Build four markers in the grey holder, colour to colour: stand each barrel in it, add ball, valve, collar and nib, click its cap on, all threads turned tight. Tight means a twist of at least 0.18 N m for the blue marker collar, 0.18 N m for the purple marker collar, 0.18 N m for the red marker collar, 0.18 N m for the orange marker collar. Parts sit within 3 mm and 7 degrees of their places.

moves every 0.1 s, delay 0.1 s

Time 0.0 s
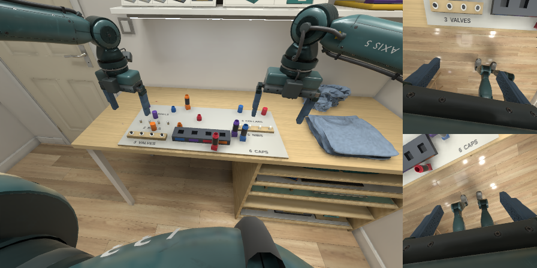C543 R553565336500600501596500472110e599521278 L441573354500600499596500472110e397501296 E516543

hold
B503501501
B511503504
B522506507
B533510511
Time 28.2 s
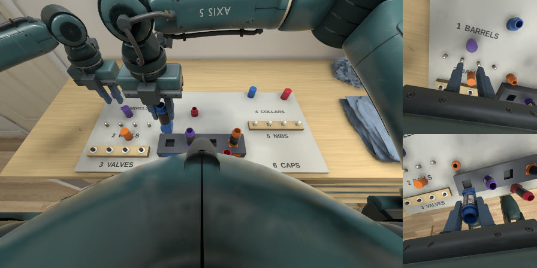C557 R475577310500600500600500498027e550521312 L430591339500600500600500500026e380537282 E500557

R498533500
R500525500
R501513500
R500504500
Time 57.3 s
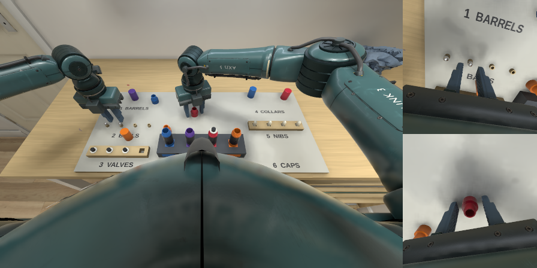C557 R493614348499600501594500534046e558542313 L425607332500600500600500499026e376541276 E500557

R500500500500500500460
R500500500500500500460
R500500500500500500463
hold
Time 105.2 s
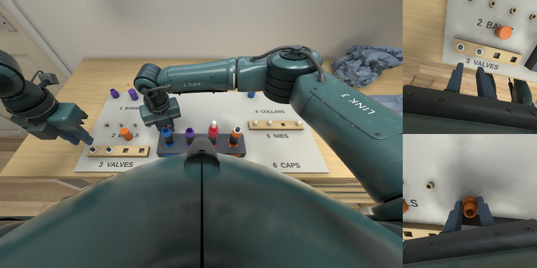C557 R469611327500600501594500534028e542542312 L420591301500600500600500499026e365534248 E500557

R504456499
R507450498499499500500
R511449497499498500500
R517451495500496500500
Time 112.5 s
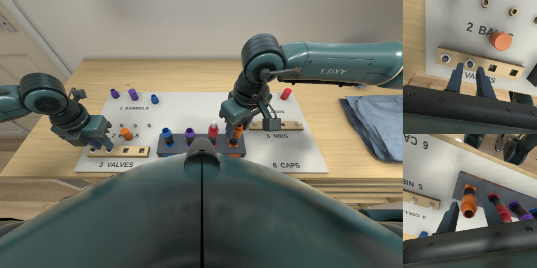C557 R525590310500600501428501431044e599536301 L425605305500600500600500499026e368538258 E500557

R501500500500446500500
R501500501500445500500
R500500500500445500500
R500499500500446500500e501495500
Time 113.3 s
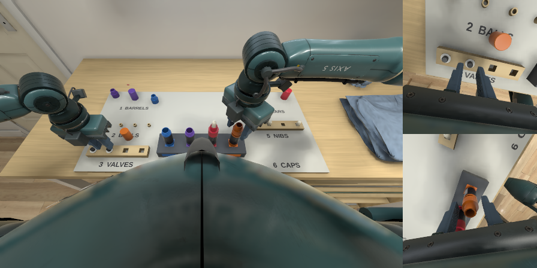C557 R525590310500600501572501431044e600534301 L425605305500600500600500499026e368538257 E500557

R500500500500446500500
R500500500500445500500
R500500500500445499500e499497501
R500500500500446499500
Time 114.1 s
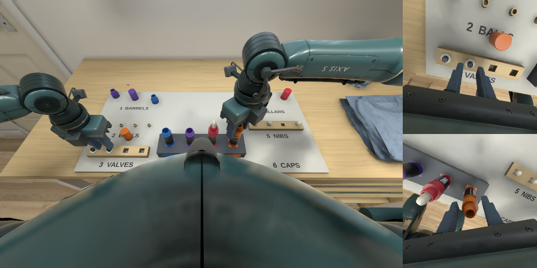C557 R525590310500600501567500574044e599534301 L425605305500600500600500499026e368538258 E500557

R501500500500466500460e499496500
R501500500500484500460
R500500500500495500465
hold
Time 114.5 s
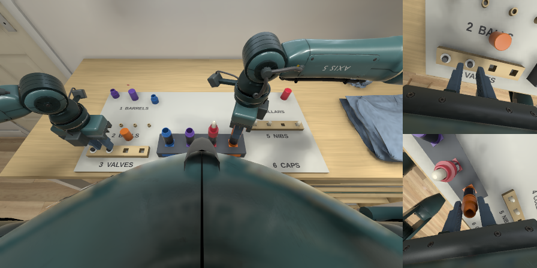C557 R525590310500600501530499595029e600533301 L425605305500600500600500499026e368538258 E500557

hold
hold
hold
R500500500500523500500
R500500500500546500500
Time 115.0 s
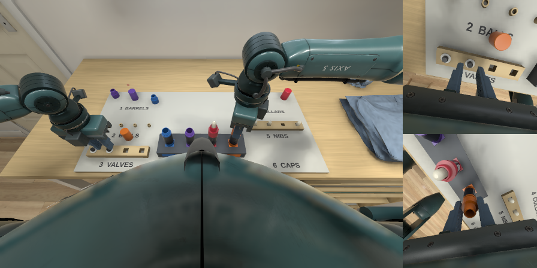C557 R525590310500600501542499591028e600534301 L425605305500600500600500499026e368538258 E500557

R499500500500555500500
R499500500500556500500
R500500500500556501500
R500500500500556501500e501499499
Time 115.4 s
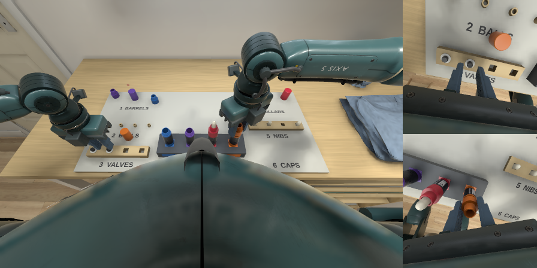C557 R525590310500600501595500532028e599535301 L425605305500600500600500499026e368538258 E500557

R500500500500556500500
R499500500500556500500
R499500500500556500500
R500500500500556501500
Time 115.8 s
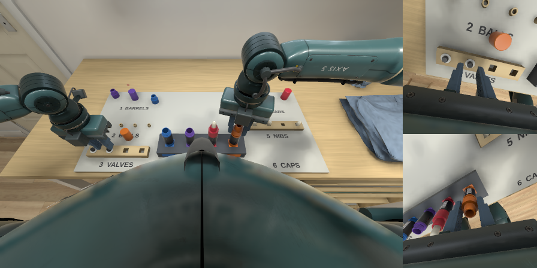C557 R525590310501600500587500451028e599535301 L425605305500600500600500499026e368538257 E500557

R500500500501556501500e501498499
R500500500501556500500
R499500501500556500500
R499500501500556501500
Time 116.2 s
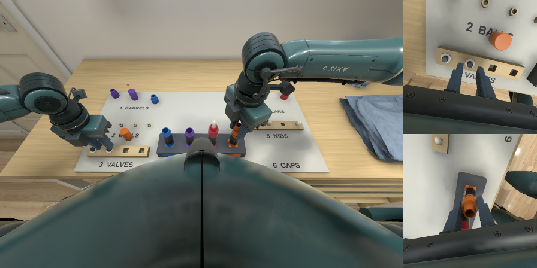C557 R525590310500600500523500403028e599535301 L425605305500600500600500499026e368538258 E500557

R500500500501556501500
R500500500501556500500
R500500500500556500500e500498500
R500500501500556500500
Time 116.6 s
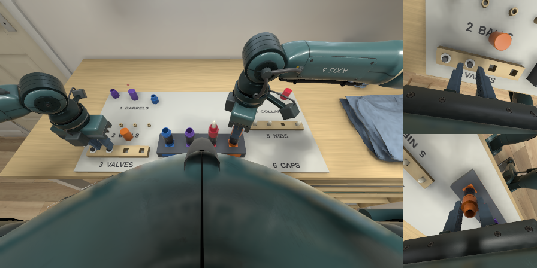C557 R525590310500600501444500417028e600535301 L425605305500600500600500499026e368538257 E500557

R500500500500556500500
R500500500500556500500
R500500500500556500500
R500500500500556500500
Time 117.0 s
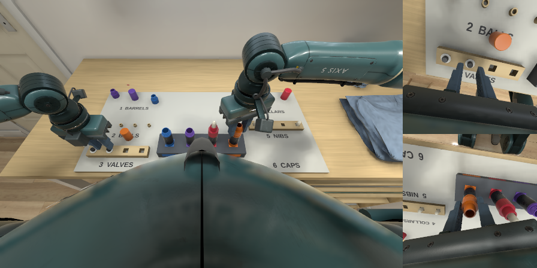C557 R525590310500600501401500485028e600536301 L425605305500600500600500499026e368538257 E500557

R500500500500556500500e500500500
R500500500500556500500
R499500500500556500500
R499500500500556500500
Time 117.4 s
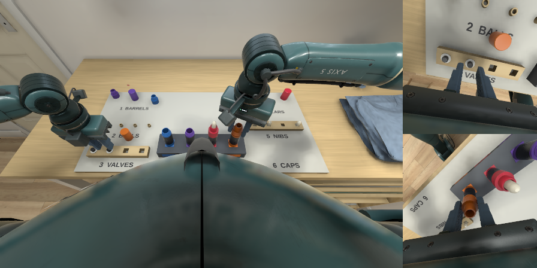C557 R525590310500600501422500563028e599537301 L425605305500600500600500499026e368538258 E500557

R500500500500556500500e500500500
R500500500500553501500
R500500500500533501500
R499500500500512500500
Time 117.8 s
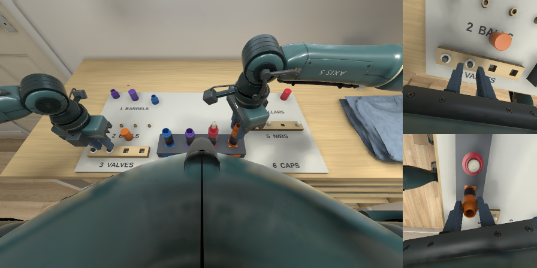C557 R525590310500600501480499598028e600538301 L425606305500600500600500499026e368538258 E500557

hold
hold
R500500500500499501516
R500500500500497501500
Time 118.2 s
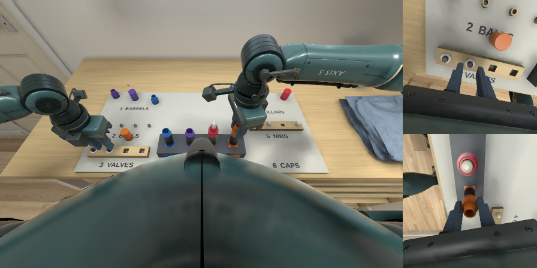C557 R525590310500600501481499598034e599538301 L425606305500600500600500499026e368538258 E500557

R500500500500492500500
R500500500500485500500
R500500500500470500500
R500500500500455500500
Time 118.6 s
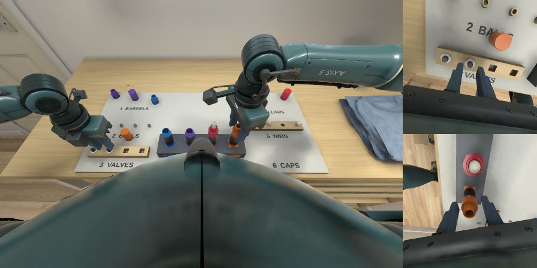C557 R525590310500600500457499590044e600538301 L425606305500600500600500499026e368538258 E500557

R500500500500447500500e501497500
R500500500500446500500
R501500500500446500500
R500500500500445500500
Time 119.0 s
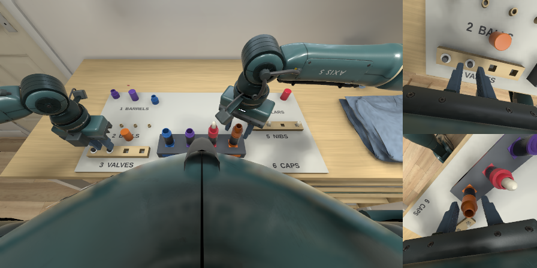C557 R525591310500600500406500533044e600537301 L425606305500600500600500499026e368538258 E500557

R500500500500445500500
R500500500500446500500
R500500500500446500500e502495500
R500500500500446500500
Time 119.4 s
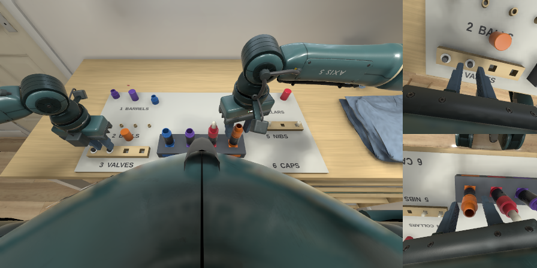C557 R525590310500600500411500455044e599536301 L425606305500600500600500499026e368538258 E500557

R500500500500445500500
R500500500500445500500
R500500500500446501500
R500500500500446500500
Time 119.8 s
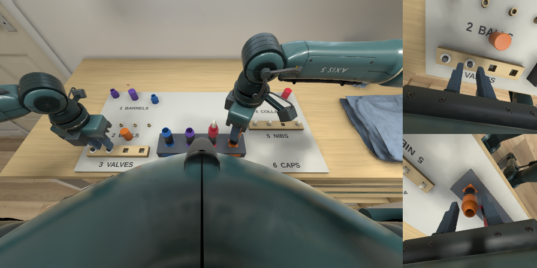C557 R525590310500600501471501404044e600535301 L425605305500600500600500499026e368538257 E500557

R500500500500446500500
R500500500500446500500e500496500
R500500500500446500500
R500500500500445500500
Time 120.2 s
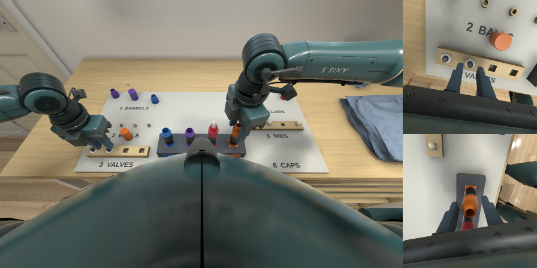C557 R525590310500600501548501412044e600535301 L425605305500600500600500499026e368538258 E500557

R500500500500445500500
R500500500500446500500
R500500500500446500500
R500500500500446500500
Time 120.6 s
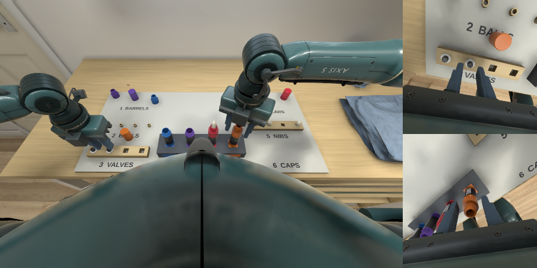C557 R525590310499600501597501474044e600535301 L425605305500600500600500499026e368538258 E500557

R500500500500446500500e500497500
R500500500500446500500
R500500500500445500500
R500500500500445500500
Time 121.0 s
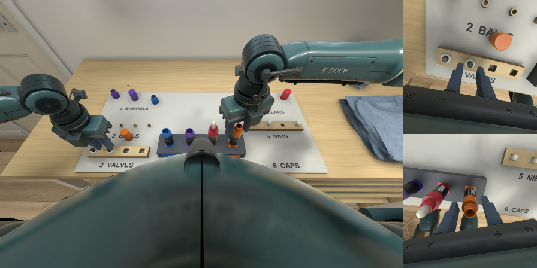C557 R525591310499600501586500552044e600535301 L425606305500600500600500499026e368538258 E500557

R500500500500446500500
R500500500500449500460
R500500500500466500460
R500500500500484500460
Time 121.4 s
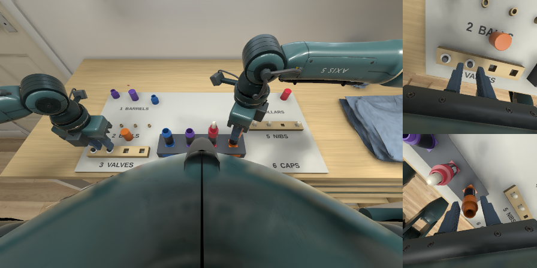C557 R525590310499600500534500594031e600535301 L425606305500600500600500499026e368538258 E500557

hold
hold
hold
R500500500500523500500e498495501
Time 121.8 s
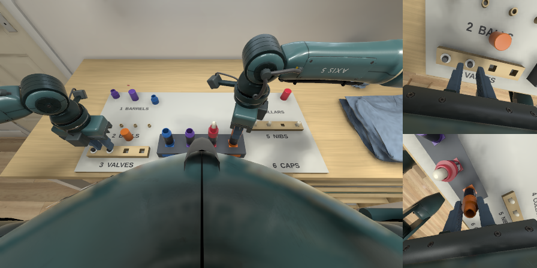C557 R525590310499600500529500596028e600535301 L425606305500600500600500499026e368538258 E500557

R500500500500546500500
R500500500500555500500
R500500500500556500500
R500500500500556500500
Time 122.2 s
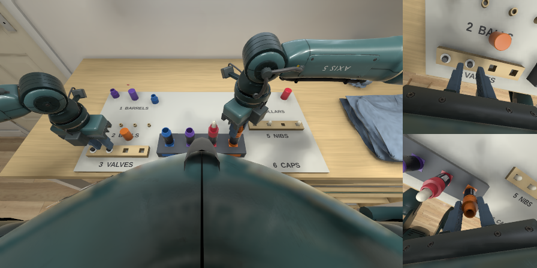C557 R525590310500600501586500551028e600534301 L425605305500600500600500499026e368538257 E500557

R500500500500556500500
R500500500500556500500
R500500500500556500500
R499500500500556500500e499499501
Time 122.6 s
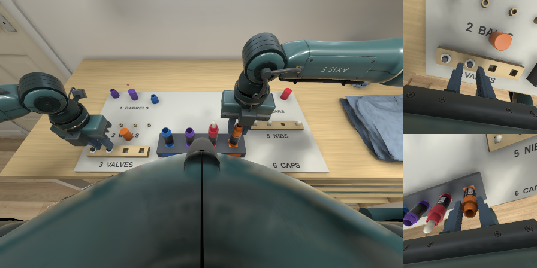C557 R525590310500600501596500471028e600535301 L425605305500600500600500499026e368538257 E500557

R499500500500557500500 Le499499499
R500500500500557501500
R500501500500556501500
R500501500500556501500
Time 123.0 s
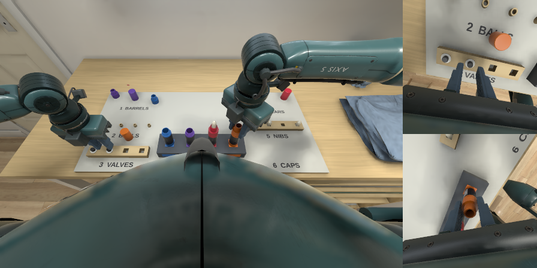C557 R525590310500600500543500410028e600535301 L425605305500600500600500499026e368538258 E500557

R499500500500556500500
R499500500500556500500
R499500500500556500500
R500500500500556500500e500498500
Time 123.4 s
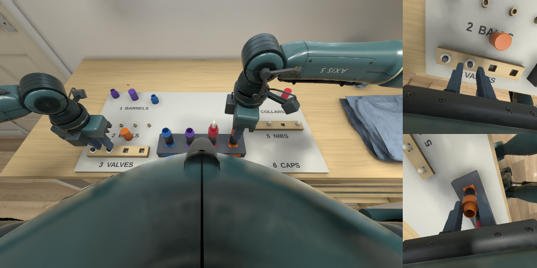C557 R525590310500600500462500407028e599536301 L425605305500600500600500499026e368538258 E500557

R500500500500556500500
R500500500500556500500
R500500500500556500500
R500501500500556500500
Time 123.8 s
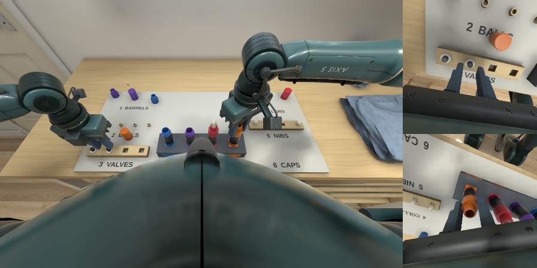C557 R525590310500600500406500465028e600535301 L425605305500600500600500499026e368538257 E500557

R500501500500556500500
R500500500500557500500
R500500500500557500500
R499500500500556500500e501499500
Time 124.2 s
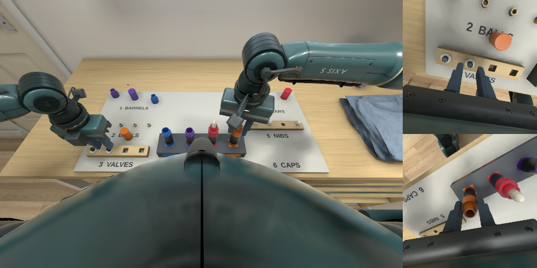C557 R525590310500600500411500546028e600537301 L425605305500600500600500499026e368538257 E500557

R499500500500556500500
R500500500500556500500
R500500500500552500500
R500500500500533500500
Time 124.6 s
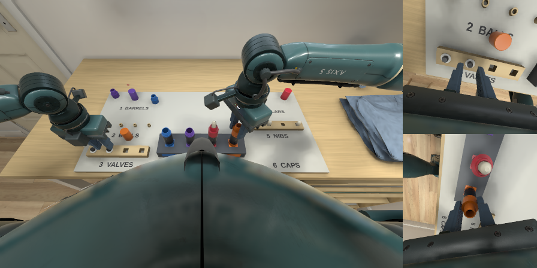C557 R525590310500600500472500596028e600537301 L425605305500600500600500499026e368538257 E500557

hold
R500500500500502500500
hold
hold
R500500500500499500516
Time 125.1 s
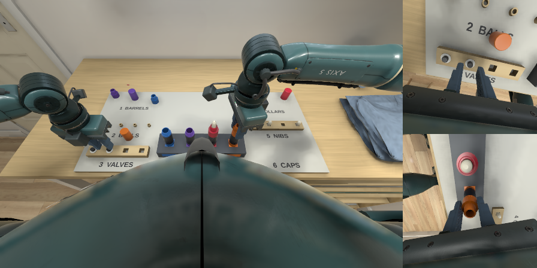C557 R525590310500600500482500598028e599538301 L425605305500600500600500499026e368538258 E500557

R500500500500497500500
R500500500500492500500
R500500500500485500500
R500500500500470500500
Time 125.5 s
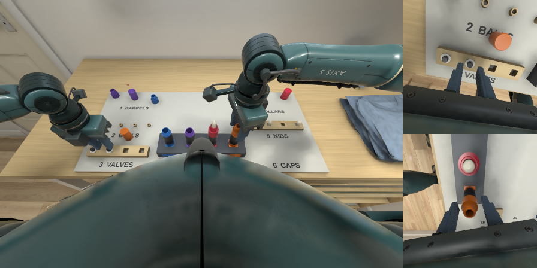C557 R525590310500600500474500597044e599538301 L425605305500600500600500499026e368538258 E500557

R500500500500455500500e501496500
R500500500500447500500
R500500500500445500500
R500501500500445500500
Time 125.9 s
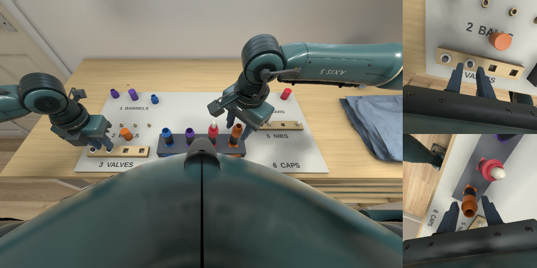C557 R525590310500600501420500560044e599537301 L425605305500600500600500499026e368538258 E500557

R500500500500446501500
R500500500500446500500
R500500500500446500500e501497500
R500500500500446500500
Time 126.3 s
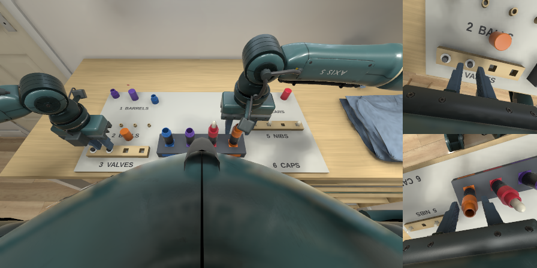C557 R525591310500600501401500484044e600536301 L425605305500600500600500499026e368538258 E500557

R500500500500446500500
R500500500500446500500
R500500500500445500500
R500500501500445500500e501495500
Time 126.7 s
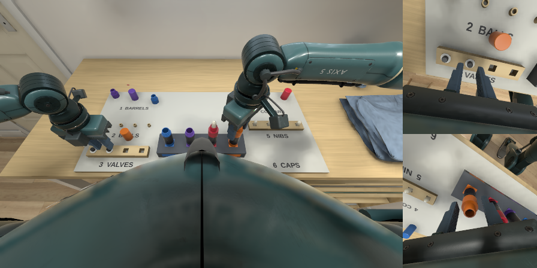C557 R525590310500600501443501418044e600536301 L425605305500600500600500499026e368538258 E500557

R500500500500446500500
R500500500500446500500
R500500500500446500500
R500500500500446500500
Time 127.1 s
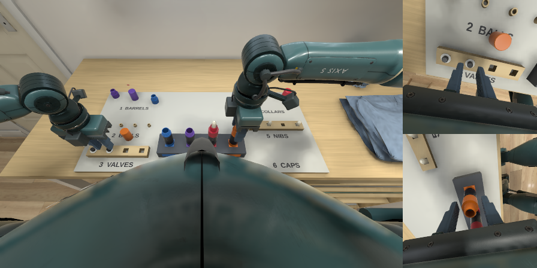C557 R525591310500600501520501402044e600535301 L425605305500600500600500499026e368538258 E500557

R500500500500445500500
R500500500500445500500
R500500500500446500500
R500500500500446500500e500497500
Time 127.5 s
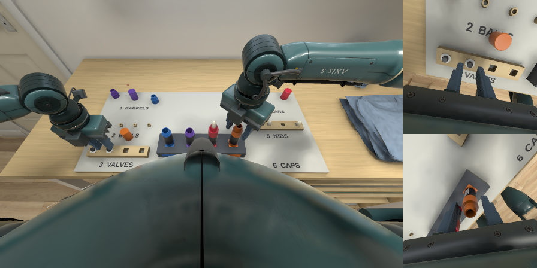C557 R525590310500600501585501447044e600535301 L425605305500600500600500499026e368538258 E500557

R500500500500446500500
R500500500500446500500
R500500500500446500500
R500500500500445500500
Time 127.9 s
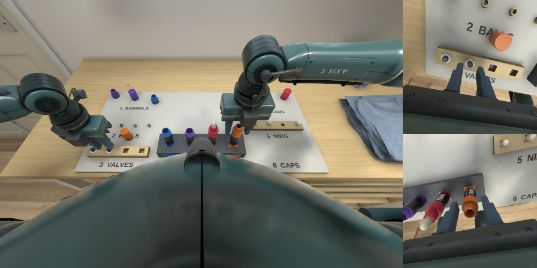C557 R525591310499600501597500523044e600535301 L425605305500600500600500499026e368538258 E500557

R500500500500445500500e498495501
R500500500500446500500
R500499500500449500460
R500500500500466500460
